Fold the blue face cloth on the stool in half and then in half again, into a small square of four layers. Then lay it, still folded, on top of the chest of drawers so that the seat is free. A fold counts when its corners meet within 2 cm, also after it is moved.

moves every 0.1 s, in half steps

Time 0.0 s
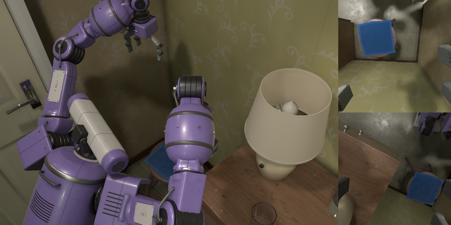C548 R505718413500600500421500561128e494691337 L462718533500600500421500561128e390695515

hold
E510500
L500500500 E535500
E563500
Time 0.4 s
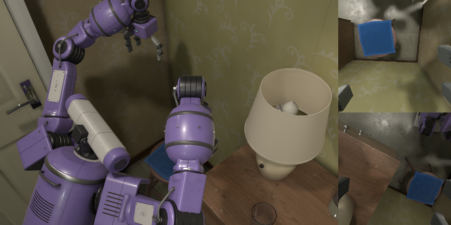C548 R505718413500600500421500561128e494691337 L462718533500600500421500561128e390695515

E579500
E573500
E548500
hold
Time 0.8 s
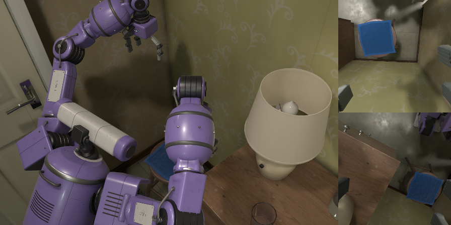C548 R505718413500600500421500561128e494691337 L462718533500600500421500561128e390695515

hold
hold
hold
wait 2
R510504490500504500500e519518496 L506516501500506500500
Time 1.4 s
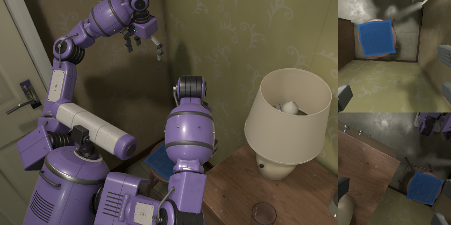C548 R505718413500600500421500561128e494691337 L462718533500600500421500561128e390695515

R521508478500510500500e535536490 L514536502500514500496
R531514465500516503500e530540481 L524562502500524500500
R540516456498520501500e514534472 L530580503500532500492
R544516451498522501500e495524466 L532588504500536500500
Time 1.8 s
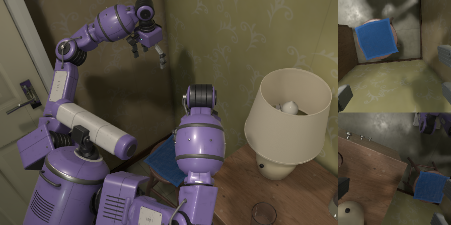C548 R512721405499600500429499570128e500700332 L467731534500600500433500574128e390701518

R544516448498524501500e480516465 L532590504500536500489
R544516448497524500500e477512468 L530590503500536500500
R544516448497522500500e477510472 L524590505499536498497
R545516450497522500500e478508474 L517590507499536498500
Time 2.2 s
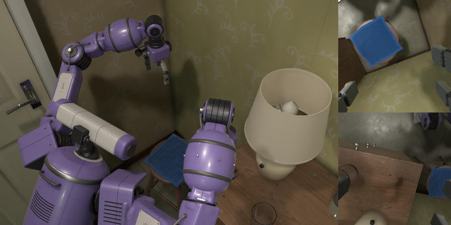C548 R521724394498600500442499581128e496703325 L473751535500600500457500590114e393710523

R545516450499524498500 L512590506500534500497
R545516450500524500500 L510590507502534499500
R544516448498522501500 L510590507502536499497
R544516448497522500500 L509590509500536500500e502538513
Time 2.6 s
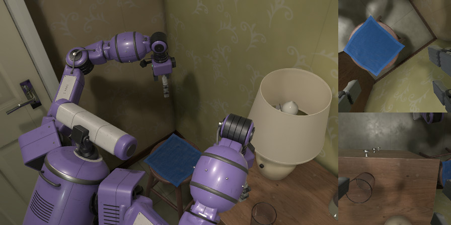C548 R531728383497600501457498590128e493706320 L476772536500600500483500599107e393719527

R545516450497524500500 L507590507500536500497e501536512
R545514450497524500500 L505590506500536500500e501538512
R544516451497522500500 L505590506499536498497e503542510
R544516451500522500500 L504590509499534498500e503542510
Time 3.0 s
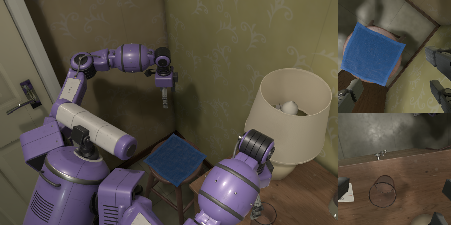C548 R541732372496600500474499597128e490707318 L477792538500600500512500599100e394728529

R545516450500522500500 L503590510502534499500e504542509
R544516448497522500500 L503590508502536499497e506544508
R542516452497522500500 L503590508500536500494e509544506
R535512463499518498500 L501590509500536500500e508544504
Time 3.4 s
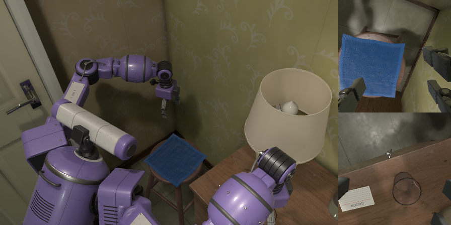C548 R551735361495600501491499600128e490707317 L478812540500600500539500592094e395738531

R524510472499512498500 L500590507500536500497e510544503
R512504486 L501588509502534499500e511542502
R503500498498502501500 L501584509502532499500
L502566506499526498500
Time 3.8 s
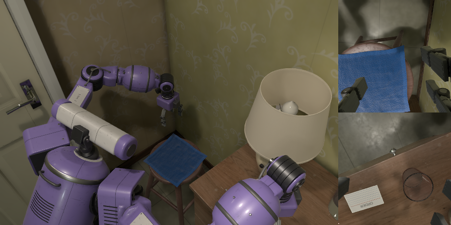C548 R554737357495600500497499600128e490707318 L478832542499600500562500579091e398748531

L501544504499518498500
L501520502502508499500
hold
hold
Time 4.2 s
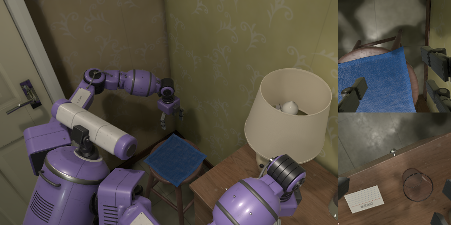C548 R554737357495600500497500600128e490707318 L479838542500600500568500573091e399751531

hold
L504520502497500500460
L511542505495500496460
L518566504492500496460
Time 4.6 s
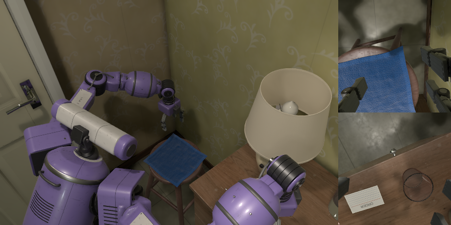C548 R554737357495600500497500600128e490707318 L480842543501600498568501573091e400755531

L522580506491500494500e526552488
L522584506491500494500e531554485
L519580506494500495460
L511572502496500495474
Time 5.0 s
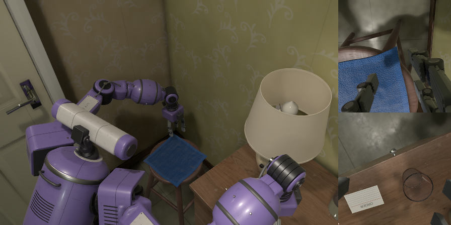C548 R554737357495600500497500600128e490707318 L484860544504599491568504573051e407767527

L504560502
L501540502
L500524500
hold
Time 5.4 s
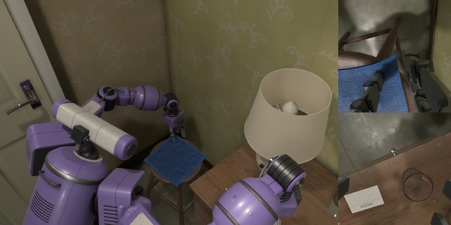C548 R554737357495600500497500600128e490707318 L485869544505599490568503573040e409774525

hold
R501502502 L500508500
hold
hold
hold
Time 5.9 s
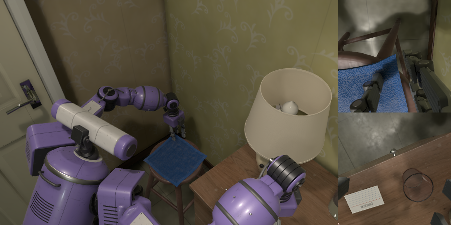C548 R554737357495600500497500600128e490707318 L485869544505599490568504573040e409774525

L499508498500498500490
hold
hold
hold
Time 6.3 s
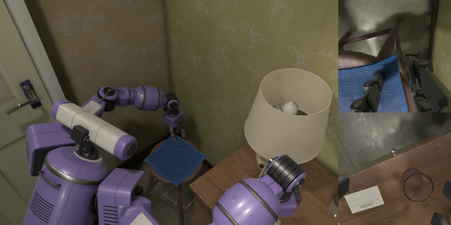C548 R554737357495600500497500600128e490707318 L485870544505599490568504573034e409774525

hold
hold
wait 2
L497508500502500499490
L494508495
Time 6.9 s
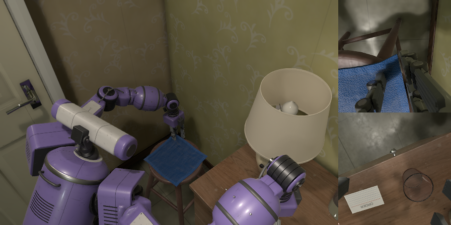C548 R554737357495600500497500600128e490707318 L485869544505599491568503573030e409774525

L491508491500500500490
L490508490
L490508490
L491508491500500500490
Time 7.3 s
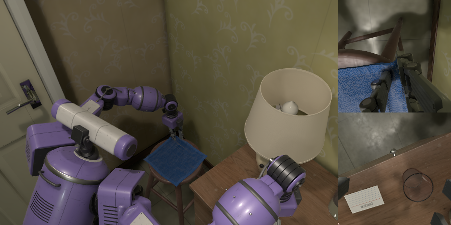C548 R554737357495600500497500600128e490707318 L483870542505599490568504573017e407773526

L491508491500500500490
L491508491500500500494
L491508491
hold
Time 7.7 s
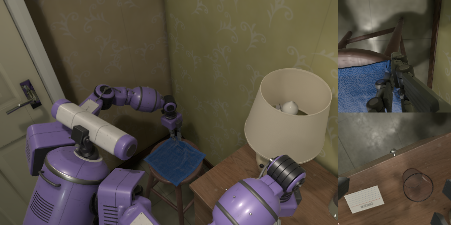C548 R554737357495600500497500600128e490707318 L482870541506599491568503573003e405773527

L494498495e495490504
L489482491500500500495e490478510
L484462485501500502500
L477444475
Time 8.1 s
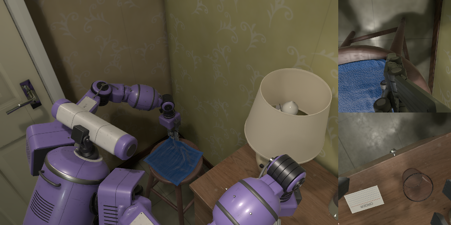C548 R554737357495600500497500600128e490707318 L479864538505600492568503573000e402768529

L467444462504500502500
L460452455505500504500
L454468450504500505500e464462511
L451482446504500505500e467468509
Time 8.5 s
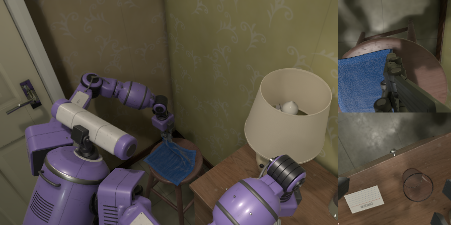C548 R554737357495600500497500600128e490707318 L470855527503600496568501574000e393759533

L450496445504500502500e466482507
L450510445502500503500e472492506
L455520448502500503500
L464528457502500503500
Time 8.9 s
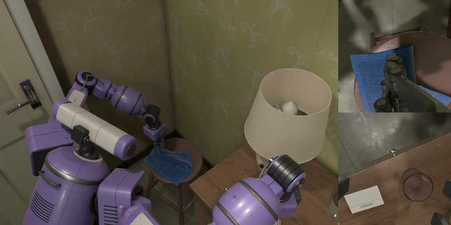C548 R554737357495600500497500600128e490707318 L460858516501600499568500574000e386756534

L469532468502500503500
L476536473
L482534478
L487530485
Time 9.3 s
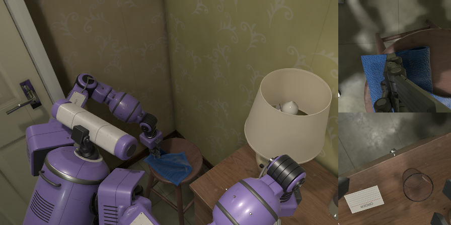C548 R554737357495600500497500600128e490707318 L455865510500600500568500574000e385760534

L493518493
L496508498
hold
hold
L500500500501500502536
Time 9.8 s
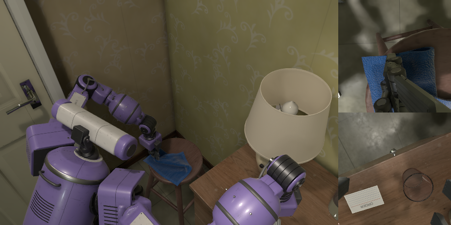C548 R554737357495600500497500600128e490707318 L454867510500600500568500574000e385762534

hold
hold
hold
hold
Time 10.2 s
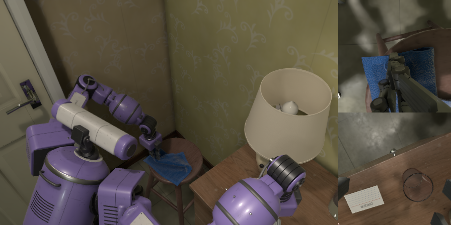C548 R554737357495600500497500600128e490707318 L454867510500600500568500574006e386762533

hold
hold
hold
L499500498
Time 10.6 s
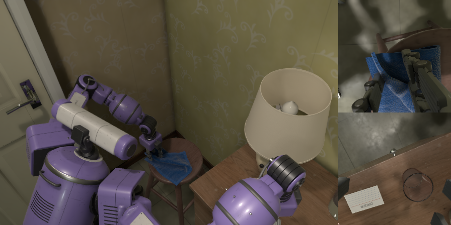C548 R554737357495600500497500600128e490707318 L454867510500600500568500574036e386762533

L493500490498500501500
L484500482495500504500
L473498473492500506500e496494501
L467496465491500509500
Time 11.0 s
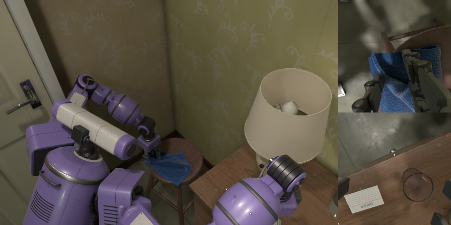C548 R554737357495600500497500600128e490707318 L450867506497600497568504573036e385761534

L467490465491500509500
L472482471491500509510
L488462487
L507446503498500501522
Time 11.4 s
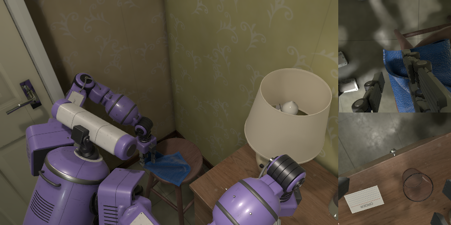C548 R554737357495600500497500600128e490707318 L445862500492599492567511573036e382759534

L534444523500500497500
L554454540505500496531e523474498
L567462548506500495500e536478496
L572464552506500495512e536484496
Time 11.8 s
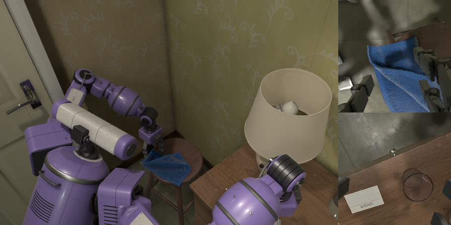C548 R554737357495600500497500600128e490707318 L456851508495600495567508573071e386753534

L573464553505500494500e535488494
L570464553507500493512e537488493
L558470542508502494500
L541480530505500496500
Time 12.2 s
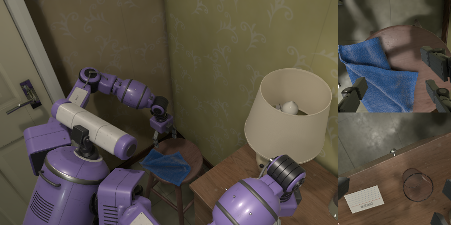C548 R554737357495600500497500600128e490707318 L470843518499600499568502573090e394751532

L522490516
L506498505502500499500
hold
hold
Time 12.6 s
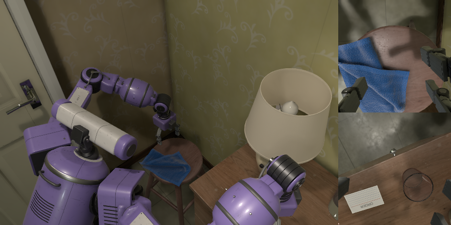C548 R554737357495600500497500600128e490707318 L473842521500600500568500574090e395751532

L513516493500510500460
L529534486500520500460
L544552478500528500460
L553562474502534499500
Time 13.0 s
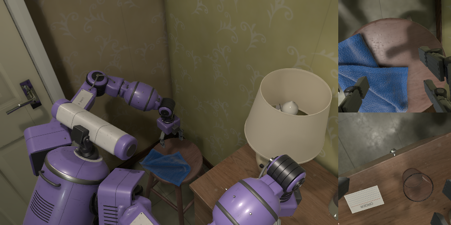C548 R554737357495600500497500600128e490707318 L479849518499600500577501564079e402755530

L553568474502534499460e560542474
L545566477500528497475e553540474
L528564487500518497500e535540480
L509560496
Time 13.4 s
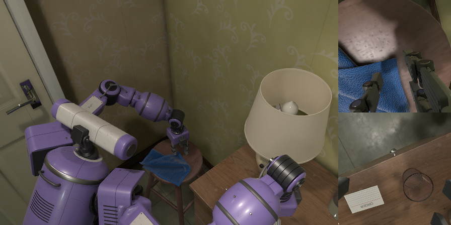C548 R554737357495600500497500600128e490707318 L488864513500600500589500546035e414765525

L503542500
L500524500500500500491
L499510498
hold
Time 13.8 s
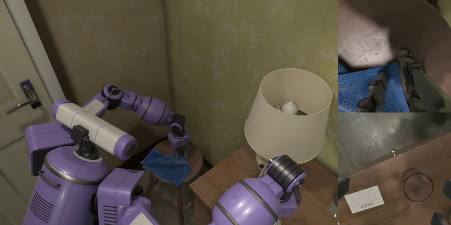C548 R554737357495600500497500600128e490707318 L489869513499600500589501545027e415769523

hold
L500506500502500499491
L496506498
L492506496499500498490
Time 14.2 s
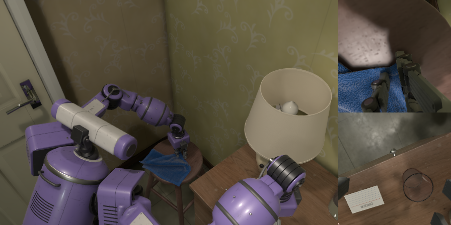C548 R554737357495600500497500600128e490707318 L489870513500600501589500545017e415769523

L489506495
L489504495500500500495
L489504495
L489504495
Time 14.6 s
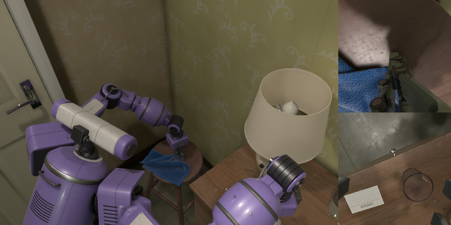C548 R554737357495600500497500600128e490707318 L487870512500600500589500545000e413769524

L489504495
L489504495
hold
L496502498500498500500
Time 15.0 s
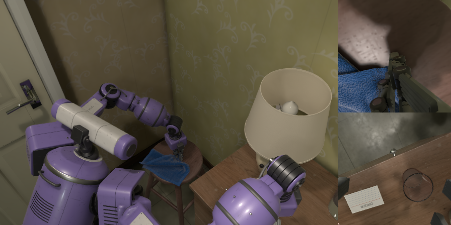C548 R554737357495600500497500600128e490707318 L485870511500600500589500545000e412769525

L495492494500488500500
L496480488500474500500
L497470482500460500500e501478504
L498468477498450501500e502476503
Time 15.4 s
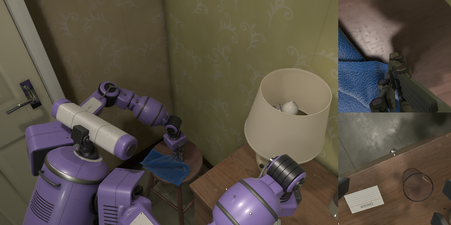C548 R554737357495600500497500600128e490707318 L485866508501600500579499561000e411766526

L498472474498446501500
L498478474500444500500
L497482472500444500500
L498484470500444500500
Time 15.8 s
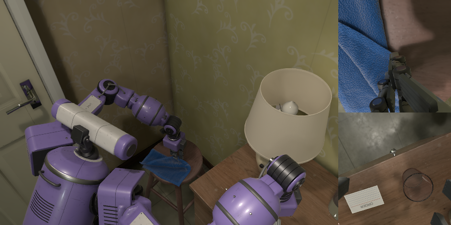C548 R554737357495600500497500600128e490707318 L484861502501600500547499588000e411764526

L497488468498444501500e506494498
L497492468498446501500e508496497
L497494468500446500500e508500497
L497496468500444500500e508502497
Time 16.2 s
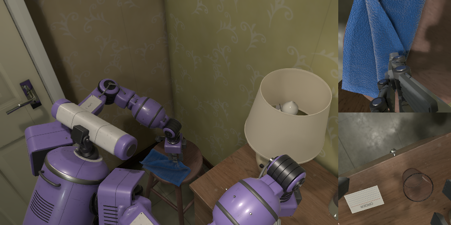C548 R554737357495600500497500600128e490707318 L483859495500600500506500600000e412763526

L498498467498444501500
L497500465498446501500
L496504464500446500500
L497508462500444500500
